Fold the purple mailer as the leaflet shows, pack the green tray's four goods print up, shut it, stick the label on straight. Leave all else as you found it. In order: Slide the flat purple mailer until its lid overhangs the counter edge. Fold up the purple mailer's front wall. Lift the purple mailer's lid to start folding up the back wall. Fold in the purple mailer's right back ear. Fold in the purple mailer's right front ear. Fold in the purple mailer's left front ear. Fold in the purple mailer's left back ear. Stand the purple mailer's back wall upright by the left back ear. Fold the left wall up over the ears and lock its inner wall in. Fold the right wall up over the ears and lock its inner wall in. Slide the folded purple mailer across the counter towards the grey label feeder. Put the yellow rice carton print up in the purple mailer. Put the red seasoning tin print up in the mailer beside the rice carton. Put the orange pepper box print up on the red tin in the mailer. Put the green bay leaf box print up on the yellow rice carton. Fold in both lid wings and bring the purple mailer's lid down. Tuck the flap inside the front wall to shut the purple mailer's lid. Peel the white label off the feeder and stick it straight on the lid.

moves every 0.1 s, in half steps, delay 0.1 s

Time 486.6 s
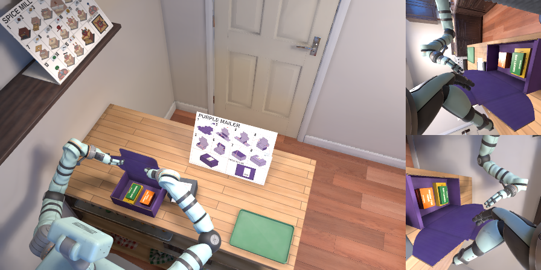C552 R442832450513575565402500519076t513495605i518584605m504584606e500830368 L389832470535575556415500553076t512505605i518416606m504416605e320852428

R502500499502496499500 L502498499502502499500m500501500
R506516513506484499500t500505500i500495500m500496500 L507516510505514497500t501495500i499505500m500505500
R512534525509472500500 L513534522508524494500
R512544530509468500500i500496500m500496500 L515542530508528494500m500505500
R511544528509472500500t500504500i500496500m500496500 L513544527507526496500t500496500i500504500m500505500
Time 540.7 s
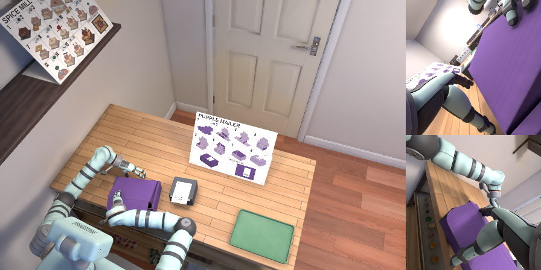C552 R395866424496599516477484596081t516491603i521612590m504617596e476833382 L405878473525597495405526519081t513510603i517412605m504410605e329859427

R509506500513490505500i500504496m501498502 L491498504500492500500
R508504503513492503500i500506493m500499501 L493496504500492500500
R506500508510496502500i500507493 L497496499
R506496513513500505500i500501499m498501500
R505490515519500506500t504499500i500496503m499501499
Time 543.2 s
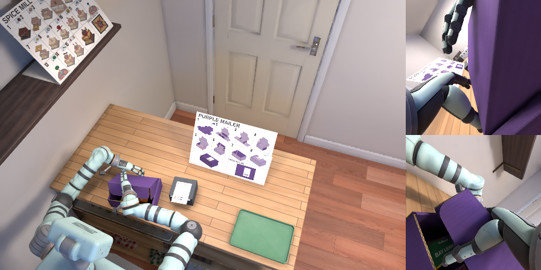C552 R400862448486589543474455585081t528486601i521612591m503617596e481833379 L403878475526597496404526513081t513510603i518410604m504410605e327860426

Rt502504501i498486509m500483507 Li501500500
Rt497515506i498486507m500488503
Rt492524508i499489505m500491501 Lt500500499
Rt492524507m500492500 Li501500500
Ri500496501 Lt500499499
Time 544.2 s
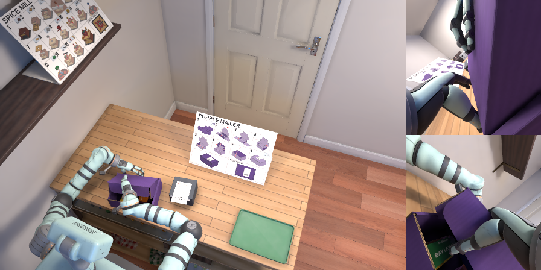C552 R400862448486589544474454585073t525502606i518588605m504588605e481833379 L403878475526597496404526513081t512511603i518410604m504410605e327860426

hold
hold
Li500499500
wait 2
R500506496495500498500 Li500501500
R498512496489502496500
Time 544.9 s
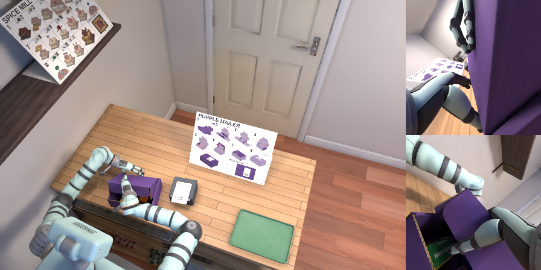C552 R400862448486589544474454585072t525503606i518587605m504588605e481834379 L403878475526597496404526513081t513510603i518410604m504410605e327860426

R498516496489504496500 Li500501500
R497518499489502496500 Li500502500
R497516499487502495500 Li500503501
R498514496484500495500i500502500 Li500503501
R498512496484500495500i501505499e489478510 Li500504501
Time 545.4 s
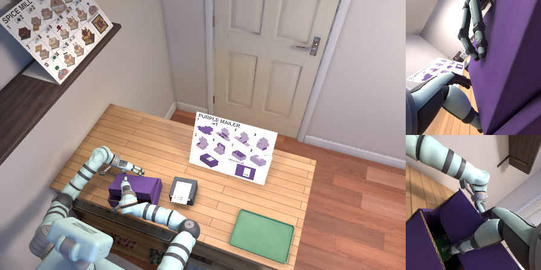C552 R400866447490593536475462589070t525503607i517584606m504588605e479833380 L403878474526597496404526513081t513510603i518413604m504410605e327860426

R499512498485500496500i501505498 Lt500500499i500505501
R499508498487500497500i502502499 Li501505501
Ri502496501m500496500 Li501505501
R498506501i502489504m500493502 Lt500501500i501505501
Rm500489502 Lt500501501i501506502
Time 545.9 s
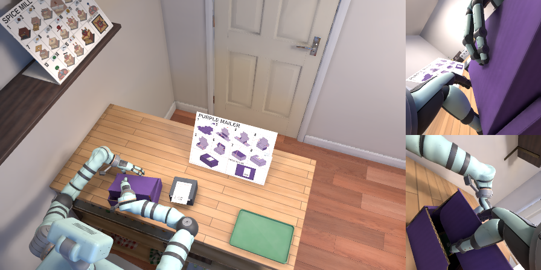C552 R400867446492596528474471592075t525504607i518593602m503591604e477829382 L403877474526597496404526513081t513510602i517418605m504410605e327860426

R500506500 Li501506502
Rm500496501 Lt501499500
Rm501495501 Lt502498500
Rm501493502 Lt501498500i501502500
Ri501491503m501492502 Lt501498500i501500499
R496506497489500496500t499502500i501496501m500496501 Lt501498501i501499500
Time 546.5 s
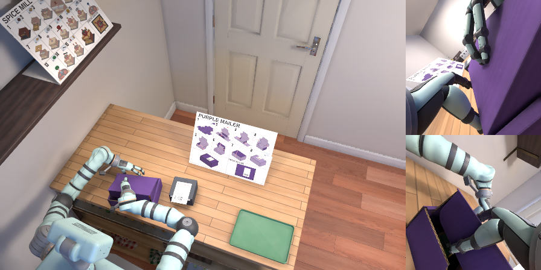C552 R400867446492595529474470592074t526504607i518591603m504590605e477830382 L403877474526597496404526513081t513509603i517422607m504410605e327860426

R491504495482498495500t500499500i499500500m499500500 Lt501498501i501498500
R489502492472498494500i500499500m500501500 Lt501498501i501499500
R490502489466498490500t500499500i501499501 Li501499499
R489506487463498489500 Lt501498500
R490514489462498490500 Li501498500
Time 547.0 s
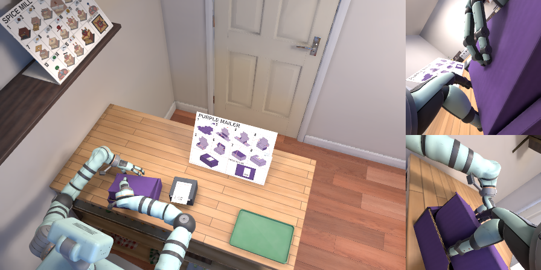C552 R399867445496599515474484595081t527498605i516596601m501595603e474824384 L403877474526597496404526513078t513507604i517422606m504410605e327860426

R493518490468498494500t498504501i502495503m503494502 Li501498500
R496518491t498505501i502495502m504492502
R498510492m504492502 Lt499504500
Rt500501500i500501500m503492502 Lt499505499i500495499
Rt500499500m503491503 Li500492498
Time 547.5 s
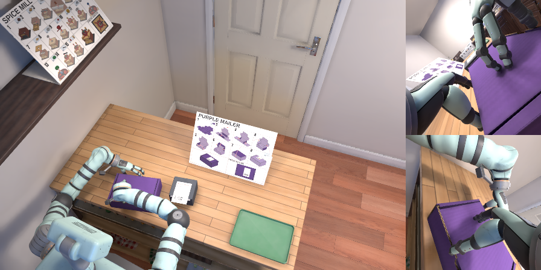C552 R397870443501600497473503596078t525502606i518589604m502595603e469822386 L402878475526597496404526513078t514506604i518420606m504410605e327860426

Li500491498
Rt497497500i499500500m501490503 Lt500498501i500495499m500501500
R500486496495498498500t488498498i500493501m500488501 L501494502t500492502i500509501m500507500
R500458496t488505498i500488501m500484501 L501486506502502499500t500487501i499515501m500512500
R509446491499488489500i500488501m499488500 L502480508503504501500t500488500m500513500
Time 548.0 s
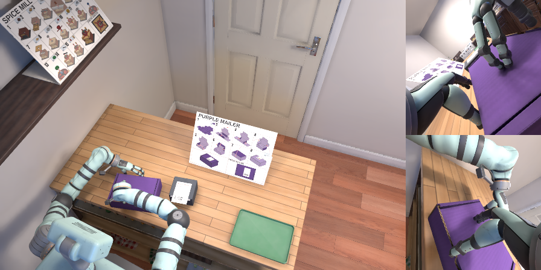C552 R397870442501600497473504596078t524500606i517589604m504591605e469821386 L403878475526597496404526513081t513509604i518411604m504411605e327859426

R525460483500474473500i500488500m500488500 L499478507t500490499i500510499m500512500
R537476480500464464500i500488500m500488500 L496476504500502500500t500489500i500511500m500512500
R539488479501460462500t500500498i500489500m500488500 L493474504t500494500i500506500m500511500
R540496478500460460500t500506500i500489500m500488500 L492474502t500494500i500506500m500505500
R540498478500460460500t500511500i500495500m500495500 L491472500t500496500m500504500
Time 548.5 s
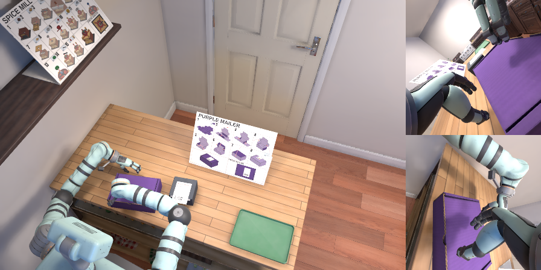C552 R405861439527596500452513586049t513506605i517568605m504568605e471812385 L402872477526597496405526515046t513490604i518433605m504432605e328856429

R540498478500460460500t500511500i500494500m500495500 L491472500t500490499i500507499
R539498476500460460500t500503500i500498500m500499500 L491474500t500499500i500501500
R539496476500460460500t501509498i500489498m500493499 L490474498t500493500i500504500m500503500
R541498475500460460500t500502500i500498500m500498500 L490472498t500502500i500497500m499500500
R541498475500460460500t500507499i500496499m500498499 L490472498t500502500i500498500m500499500
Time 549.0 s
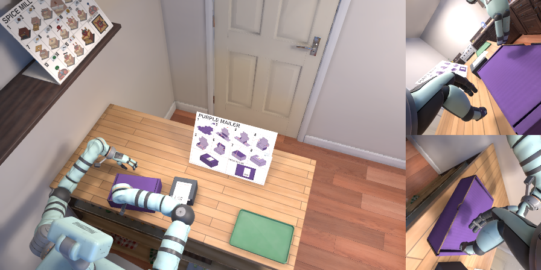C552 R417860434558579518431536563030t513517605i517558605m504559605e475807384 L399865478526597496405526515035t513484604i518437605m504436605e326852430

R541500475500460460500t501516496i500492498m500495499 L492472497501498502500m500499500
R544500476500460460500t499500500i500503500m500501500 L488474495499496503500
R544498476500460460500 L487476491499496503500
R544498476501460462500t499492502 L487476487499494503500
R544500476501460462500 L488476484500492504500
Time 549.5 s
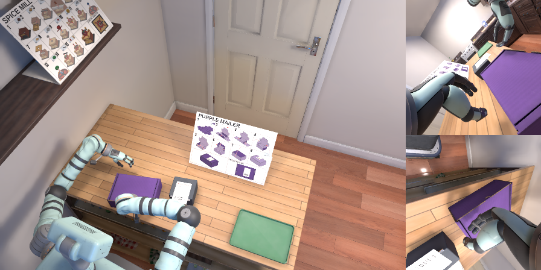C552 R430860429572553546431563535020t513524604i517556605m504557605e481804381 L396859478524597496404525513038t513486604i518436605m503435605e322848431

R545500473500460460500 L488480479500492504500
R546500475502462459500 L488484477500492504500
R547500477502462459500 L488486475501490506500
R547498477500460460500 L488486475501490506500
R548498476500460460500 L488486475499490507500e481498494
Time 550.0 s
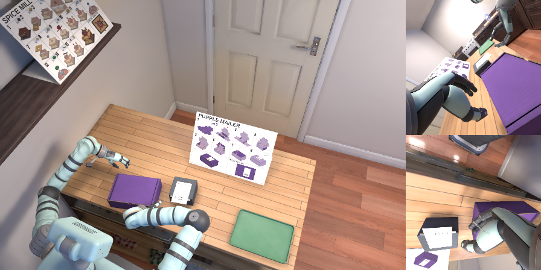C552 R441860424565527571448584515026t512520604i517559605m504558605e491802375 L392855473521598498402521506038t513486604i518436605m503435605e315846429

R548500476500460460500 L488486475499488507500e481496494
R548500476501460462500 L488486475500490504500
R548498476501462462500 L488484477500490504500
R545512487500466464500 L486486476499490507500
R539536503501472470500 L486486476499490507500
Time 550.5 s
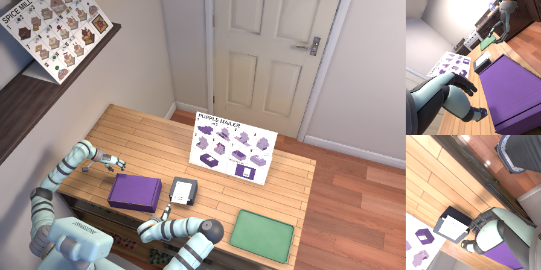C552 R454859419535505594485599501026t512520604i517559605m504558605e503802365 L388851467515599501401515494038t513486604i518436605m503435605e308844427

R529556517502482481500 L488486477501490506500
R517568530 L488486477500490504500
R508554525 L491490482497492504500
R502522508 L496494491499496503500
hold
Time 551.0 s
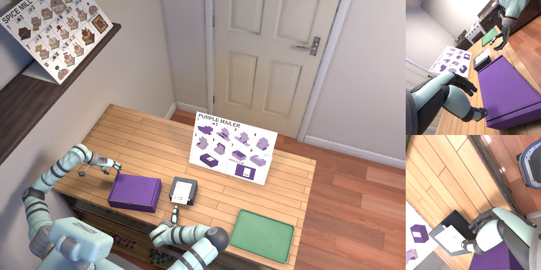C552 R461873424522499598500600500026t512520604i517559605m504558605e507812363 L384848461509600501402509485038t513486604i518436605m503435605e302839425

hold
R500496500
R504496518
R508498534
R509498540
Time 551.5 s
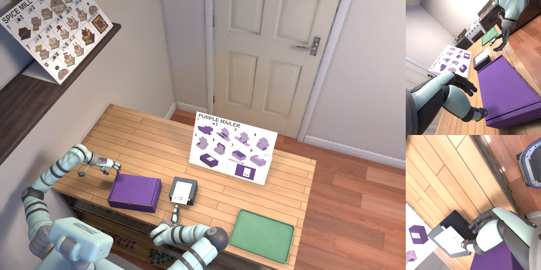C552 R461874426522500598500600500026t512520604i517559605m504558605e506812363 L384848461508600502402509484038t513486604i518436605m503435605e302839425

R510496538
R508496521
hold
hold
hold
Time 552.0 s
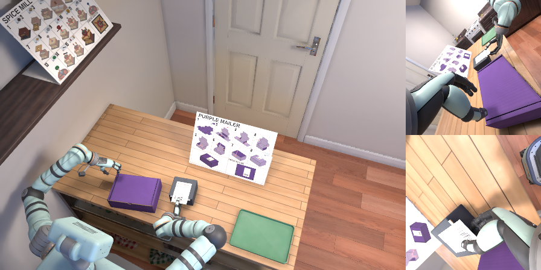C552 R463874434522500598500600500026t512520604i517559605m504558605e505811365 L384848461509600501402509484038t513486604i518436605m503435605e302839425

hold
R499498498
R499500498
hold
hold
hold
